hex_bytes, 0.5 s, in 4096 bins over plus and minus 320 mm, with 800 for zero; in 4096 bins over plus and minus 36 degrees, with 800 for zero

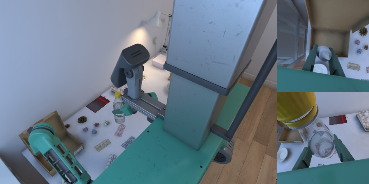R -113 779 733, -71 60 37, 46 0 89, 57. L -443 836 517, -31 89 32, 72 0 69, 31. Base. Camera 993, 1 67 75, 100 -1 0

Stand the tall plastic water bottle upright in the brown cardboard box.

8BC5B79769608017017D37AB801A1D80F7F17E6BF4800800800
